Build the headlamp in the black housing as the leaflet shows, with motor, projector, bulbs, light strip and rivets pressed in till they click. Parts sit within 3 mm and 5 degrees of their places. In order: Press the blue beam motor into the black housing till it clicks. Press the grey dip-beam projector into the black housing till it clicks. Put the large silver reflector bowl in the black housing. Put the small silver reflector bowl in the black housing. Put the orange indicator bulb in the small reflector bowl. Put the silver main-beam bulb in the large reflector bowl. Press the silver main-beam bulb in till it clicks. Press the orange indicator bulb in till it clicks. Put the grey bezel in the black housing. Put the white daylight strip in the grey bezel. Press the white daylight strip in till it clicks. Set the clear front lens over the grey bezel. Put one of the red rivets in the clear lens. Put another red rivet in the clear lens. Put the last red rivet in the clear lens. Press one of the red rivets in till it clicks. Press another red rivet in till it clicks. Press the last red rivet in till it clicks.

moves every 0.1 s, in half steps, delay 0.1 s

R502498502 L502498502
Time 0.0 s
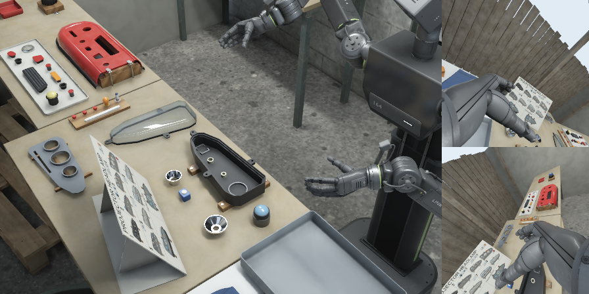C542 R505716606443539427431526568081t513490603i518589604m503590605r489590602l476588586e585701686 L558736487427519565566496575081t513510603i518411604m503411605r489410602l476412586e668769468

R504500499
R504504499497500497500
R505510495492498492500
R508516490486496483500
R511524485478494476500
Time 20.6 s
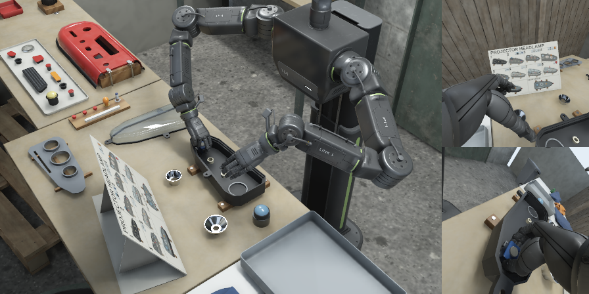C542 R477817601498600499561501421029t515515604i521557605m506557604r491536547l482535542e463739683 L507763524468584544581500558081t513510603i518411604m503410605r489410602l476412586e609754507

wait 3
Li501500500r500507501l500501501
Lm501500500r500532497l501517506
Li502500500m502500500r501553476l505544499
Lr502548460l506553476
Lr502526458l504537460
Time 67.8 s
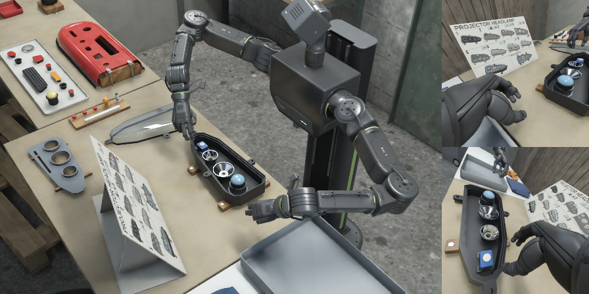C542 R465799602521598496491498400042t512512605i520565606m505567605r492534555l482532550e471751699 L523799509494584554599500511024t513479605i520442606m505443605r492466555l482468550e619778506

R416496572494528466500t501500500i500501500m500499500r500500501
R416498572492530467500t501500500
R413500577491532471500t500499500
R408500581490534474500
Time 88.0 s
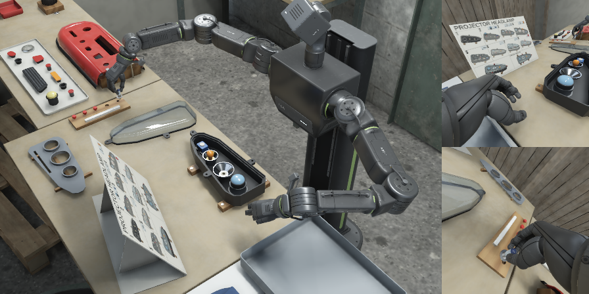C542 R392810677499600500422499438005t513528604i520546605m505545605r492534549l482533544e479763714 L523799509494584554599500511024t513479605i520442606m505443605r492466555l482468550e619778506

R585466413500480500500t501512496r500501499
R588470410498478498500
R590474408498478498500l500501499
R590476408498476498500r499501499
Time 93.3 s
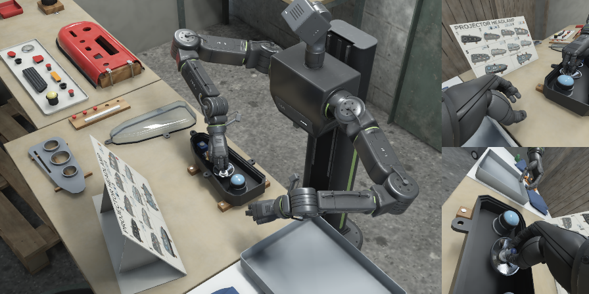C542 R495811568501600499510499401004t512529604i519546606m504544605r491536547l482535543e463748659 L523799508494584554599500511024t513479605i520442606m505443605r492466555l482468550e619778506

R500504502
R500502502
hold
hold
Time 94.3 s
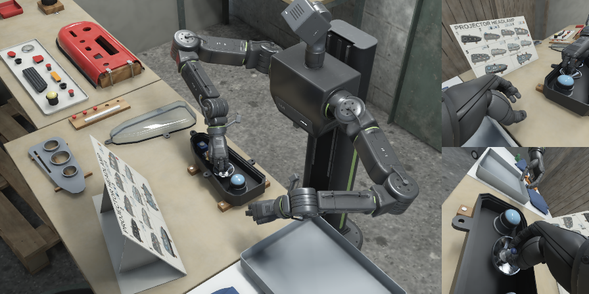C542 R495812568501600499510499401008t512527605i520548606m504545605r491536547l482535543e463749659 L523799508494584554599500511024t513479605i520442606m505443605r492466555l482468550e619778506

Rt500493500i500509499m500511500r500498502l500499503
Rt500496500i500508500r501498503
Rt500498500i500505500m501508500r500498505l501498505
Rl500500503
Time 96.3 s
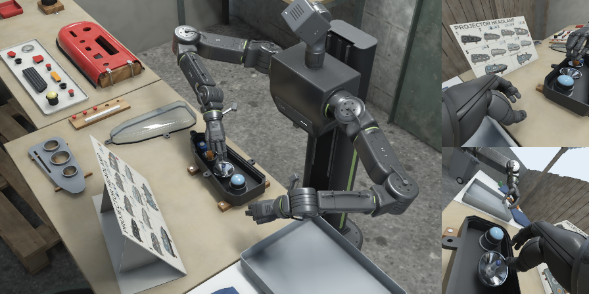C542 R495799569510595470508469405022t512522605i520556606m505557605r492534555l482533550e462753674 L523799508494584554599500511024t513479605i520442606m505443605r492466555l482468550e619778506

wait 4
Rt504502500i501504500
Rt523512498i502521500m500510503r500500504l500500501
Rt540528487i503541494m500535502r499508529l500500512
Rt540543474i502555479m499560490r495543545l494519534
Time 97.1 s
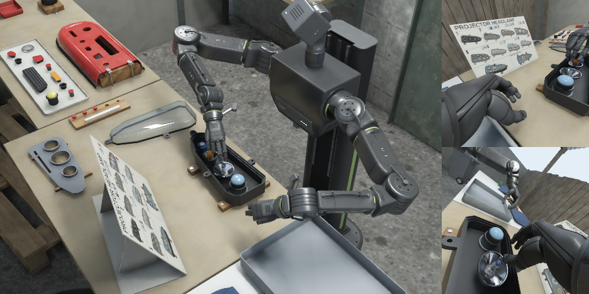C542 R495799569510595470508469405025t525527605i521567606m505561607r492533558l482532551e462753674 L523799508494584554599500511024t513479605i520442606m505443605r492466555l482468550e619778506

Rt520550463i501543478m498558480r494580527l485554531
Rt499542466i500523484m498536481r495581500l484566513
Rt489526479i500508493m499514489r497552481l488554490
Rt495510491i498499502m500503497r500514490l495524487
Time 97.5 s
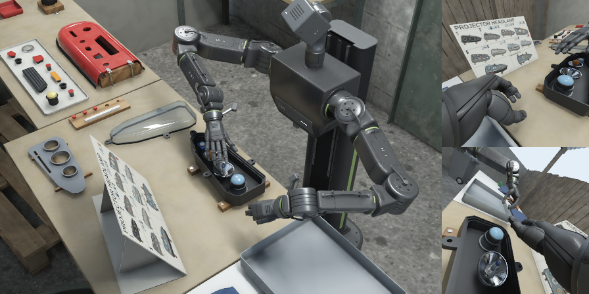C542 R495799569510595470508469405028t555580567i523617586m504623591r486611591l468587584e462753674 L523799508494584554599500511024t513479605i520442606m505443605r492466555l482468550e619778506

Rt497498502i495484513m500486509r500497502l499506495
Rt495483510i492456523m500441513r502460517l502483510
Rt486471511i494434518m501417487r505426500l509451510
Rt476462504i496442508m502430464r506424470l515435485
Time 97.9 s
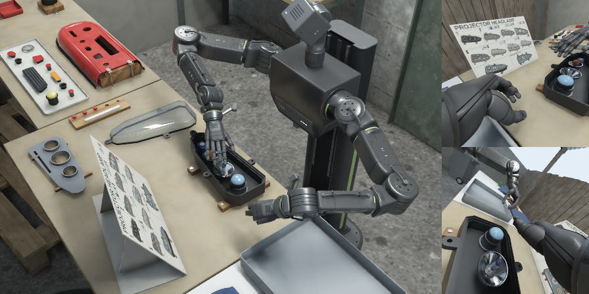C542 R495799569510595470508469405001t546577571i516592603m503590605r486598598l467592582e462753674 L523799508494584554599500511024t513479605i520442606m505443605r492466555l482468550e619778506

Rt475466495m502466460r504452459l513450468
Rl509478466
Rt491489497i500495499m500499493
Rt497497499r500499494
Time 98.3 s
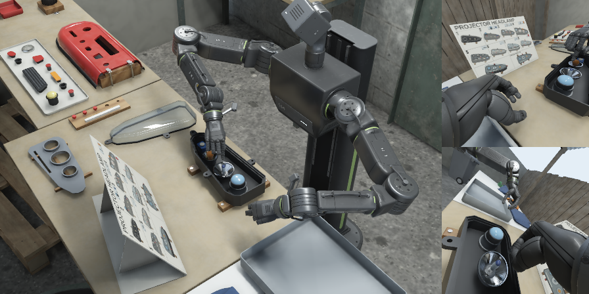C542 R495799569510595470508469405000t521540569i514545606m505537564r491534561l481532554e462753674 L523799508494584554599500511024t513479605i520442606m505443605r492466555l482468550e619778506

R503508503t498498499i501496499r500500495l500500497
R503524503500502498500
R503536503l500500499
R500540502
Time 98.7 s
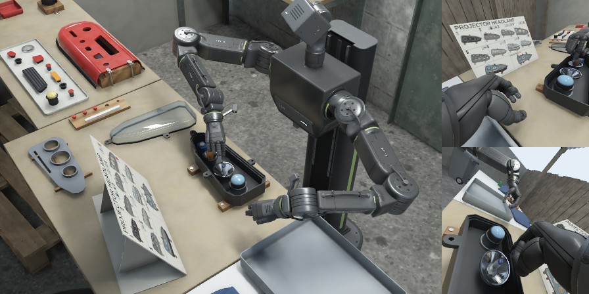C542 R495801569510595470507469405000t518538568i515541605m505537563r492533555l481532550e462754674 L523799508494584554599500511024t513479605i520442606m505443605r492466555l482468550e619778506

R500534502
R502528502
R502522502
R502520502
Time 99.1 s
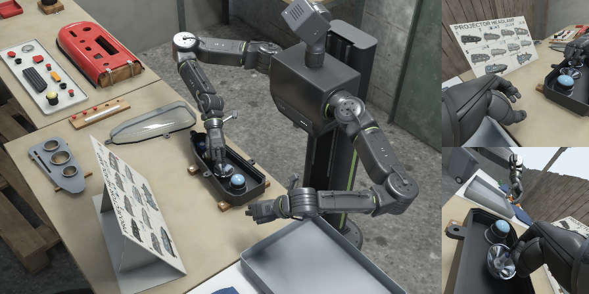C542 R495807569510595469507469405000t518537567i515541605m505537563r492533555l481532550e461759673 L523799508494584554599500511024t513479605i520442606m505443605r492466555l482468550e619778506

R501520504
R501526504
R498528502i500499500
R498528500
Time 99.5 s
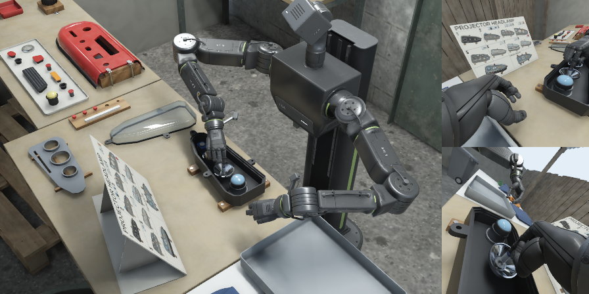C542 R496808569510594468507468406000t518537567i515541605m505537563r492533555l481532550e461761673 L523799509494584554599500511024t513479605i520442606m505443605r492466555l482468550e619778506

hold
Ri500498499
R498518502i500498499
R498502502i500497499
R498486502i499500500e502478498
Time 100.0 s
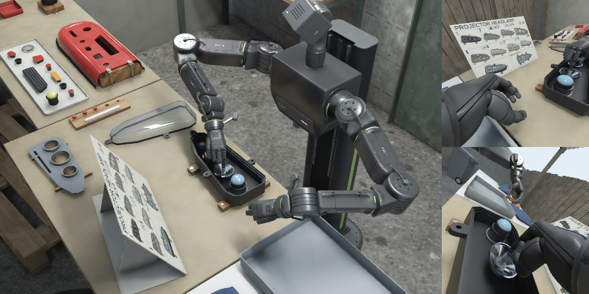C542 R495809569510594468507468406000t518537567i514542605m505537563r492533555l481532550e461762673 L523799509494584554599500511024t513479605i520442606m505443605r492466555l482468550e619778506

R500472502
R501468504i500497499
R503476503i500499500
hold
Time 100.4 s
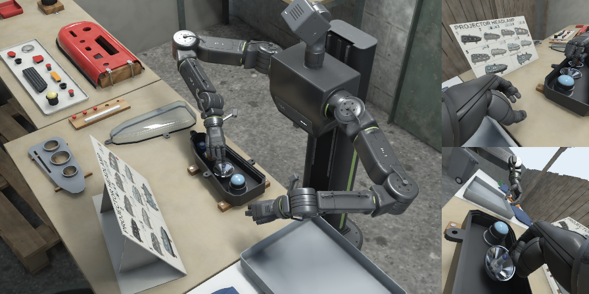C542 R495805569510595469507469405000t518537567i514540605m505537563r492533555l481532550e462758673 L523799508494584554599500511024t513479605i520442606m505443605r492466555l482468550e619778506

hold
hold
hold
R491484516500494500500
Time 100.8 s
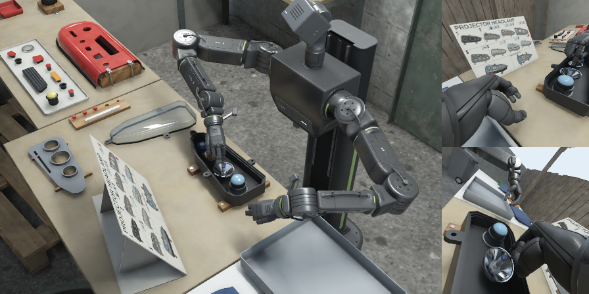C542 R495804569510595470507469405000t518537567i514540605m505537563r492533555l481532550e462757673 L523799508494584554599500511024t513479605i520442606m505443605r492466555l482468550e619778506

R478470532500486500500
R458468557500476502500
R445478574498470500500
R448500579498468500500
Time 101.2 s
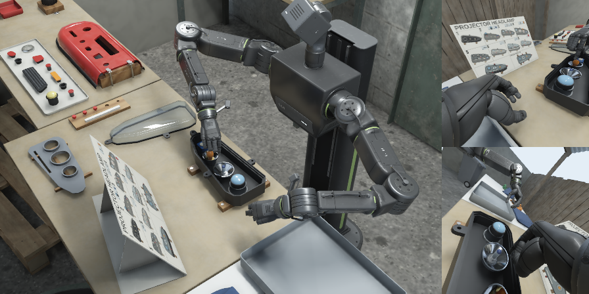C542 R490800575512595471517470406000t518537567i514540605m505537563r492533555l481532550e463752679 L523799508494584554599500511024t513479605i520442606m505443605r492466555l482468550e619778506

R459522571498470500500
R476538547500478500500
R489540523
R498534509
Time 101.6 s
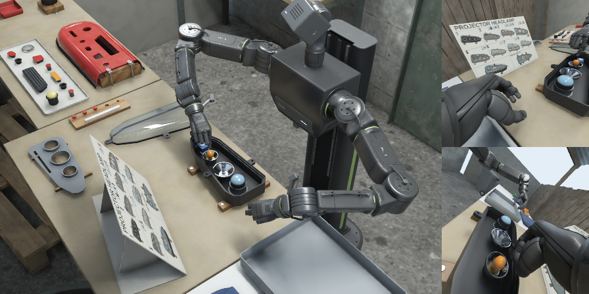C542 R483804586517595472531468410000t518537567i514540605m505537563r492533555l481532550e466760692 L523799509494584554599500511024t513479605i520442606m505443605r492466555l482468550e619778506

R501526504
R500522502
R500520502
R500524502
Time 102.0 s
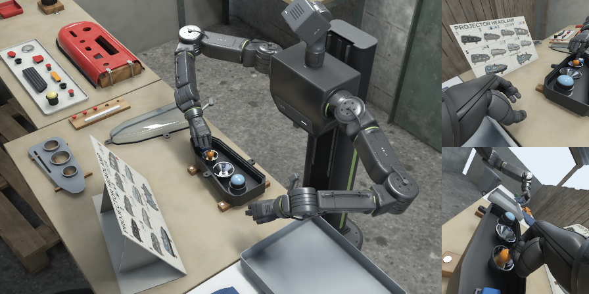C542 R483808587517595473532468411000t518537567i514540605m505537563r492533555l481532550e466763692 L523799509494584554599500511024t513479605i520442606m505443605r492466555l482468550e619778506

R500528502
R500528500
hold
Ri500499500
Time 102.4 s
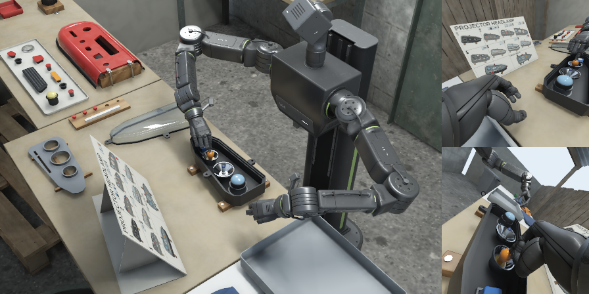C542 R483808587517594472532467411000t518537567i514541605m505537563r492533555l481532550e466764692 L524799509494584554599500511024t513479605i520442606m505443605r492466555l482468550e619778506

R500524500
R500510500
R500494500e500488498
R502480500i500498499e500484500
R502468500i500498499e500484502
R503470503e502486498
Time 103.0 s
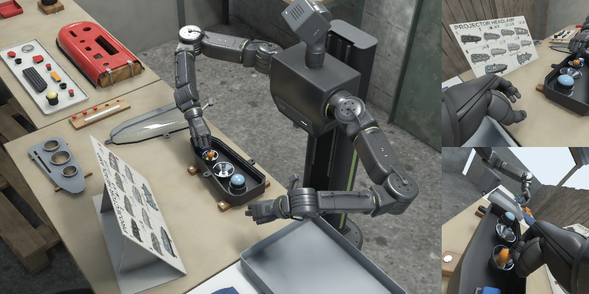C542 R483807587518595473532468411000t518537567i514540605m505537563r492533555l481532550e466763692 L523799508494584554599500511024t513479605i520442606m505443605r492466555l482468550e619778505

R503484503
Ri500501501
hold
hold
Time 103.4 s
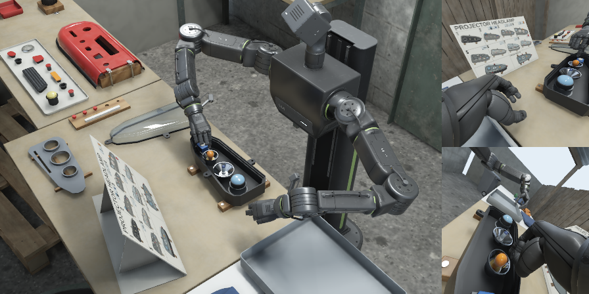C542 R483804587517595473532469411000t518537567i515540604m505537563r492533555l481532550e466761692 L523799509494584554599500511024t513479605i520442606m505443605r492466555l482468550e619779505

R502488502500508502500 L500498502500506500500
R502476502502516502500 L500496502500514500500
R502466502507528503500 L500494502500524500500
R502462502511536504500 L500496500500530500500e464504494
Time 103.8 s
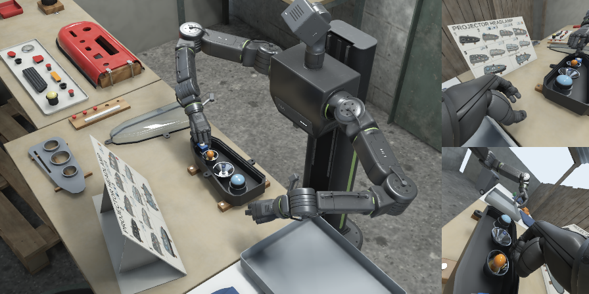C542 R483802587516595473528469409000t518537567i515540605m505537563r492533555l481532550e466759693 L523798509496584554600500507024t513479605i520442606m505443605r492466555l482468550e618779505

R502460502511540504500 L500498500500534500500e459498493
R502460500511540504500 L500502500500536500500e459490493
R500462500511542504500 L500504500500536500500e459486493
R500464500511542502500 L500506500500534500500e463472492
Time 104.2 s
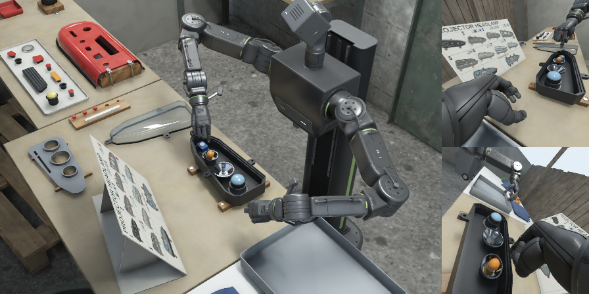C542 R483795587508597477507476403000t518537567i515540605m505537563r492533555l481532550e468750693 L523798508507584554599500487024t513479605i520442606m505443605r492466555l482468550e611779504

R498466498511542502500 L500506502500528500500e474466494
R498466498510542500500 L500504502498520500500e480466494
R496466499510542500500
R496468499510542500500
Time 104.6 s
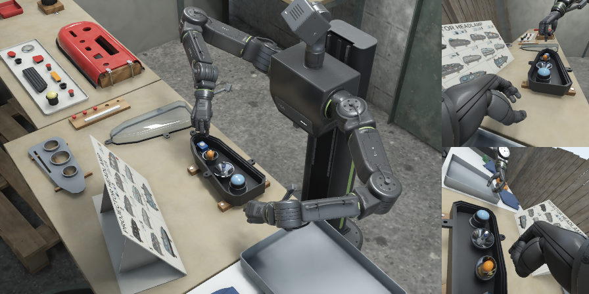C542 R482789586501598482482483403000t518537567i515540605m505537563r492533555l481532550e469743690 L523800508517584552595500469024t513479605i520442606m505443605r492466555l482468550e606774503

R494468499512542499500
R494468499512542497500 L502498502500500500500
R491468498512542497500
R487468499512542497500
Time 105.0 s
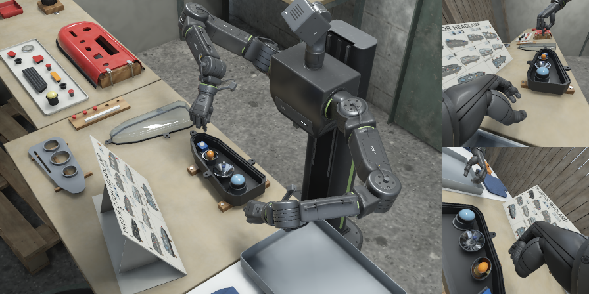C542 R481784586498599490457490410000t518537567i515540605m505537563r492533555l481532550e470736685 L523800508518584551595500468024t513479605i520442606m505443605r492466555l482468550e606773503

R485472499511540495500
R483476498509538496500
R487486499507532496500e509470469
R492494500505524497500
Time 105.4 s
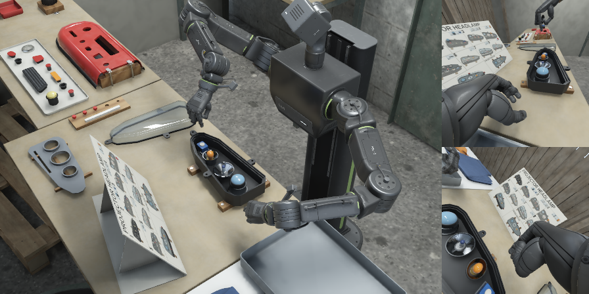C542 R478779586499600497436497424000t518537567i515540605m505537563r492533555l481532550e472729679 L524800508518584551595500468024t513479605i520442606m505443605r492466555l482468550e606773503

R496498501504514499500 L500498502
hold
hold
hold
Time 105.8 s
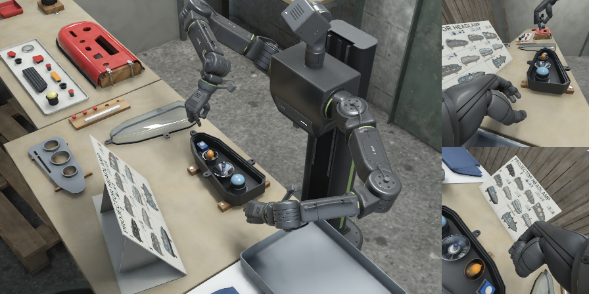C542 R477778586500600500427500431000t518537567i515540605m505537563r492533555l481532550e473726675 L523800508518584551595500468024t513479605i520442606m505443605r492466555l482468550e606772503

Rt500500502i500502501
Rt499498515i499514503m500500509
Rt497484532i501527504m499509527
Rt496464535i502542500m499533540l501500500
Rt496455522i504539497m500551533
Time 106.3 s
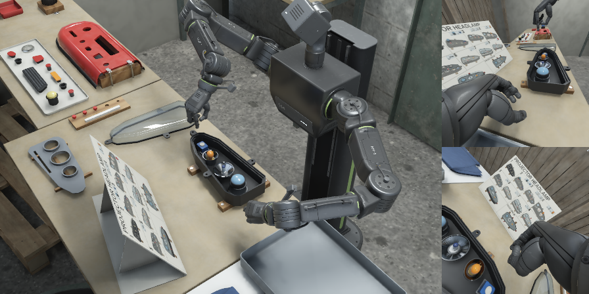C542 R477778586500600500427500431003t516532589i514557608m504539580r492533555l481532550e473726675 L523799508518584551595500468024t513479605i520442606m505443605r492466555l482468550e606772503

Rt497466507i505525496m501540517
Rm501525502
Rt500493498m501510499
Rt500497499
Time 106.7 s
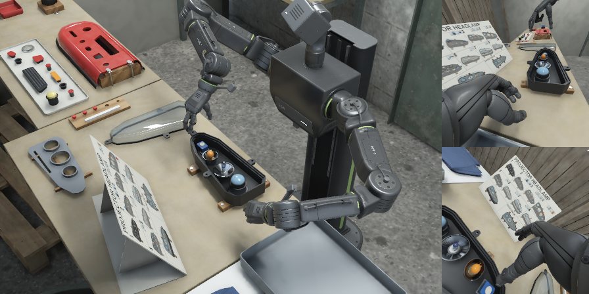C542 R477778586500600500427500431081t513492604i519588605m505585605r492533555l482532550e473726675 L523799508518584551595500468024t513479605i520442606m505443605r492466555l482468550e606772503

hold
hold
hold
B503497500
B510490500
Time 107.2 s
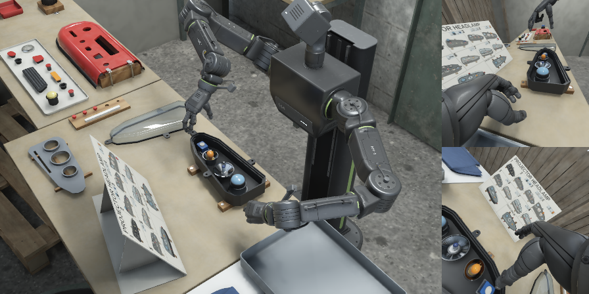C542 R477778586500600500427500431081t513490603i520589604m505589605r492533555l482532550e473726675 L523799508518584551595500468024t513479605i520442606m505443605r492466555l482468550e606772503

B520480500
B530471499
B537465499
B541461499
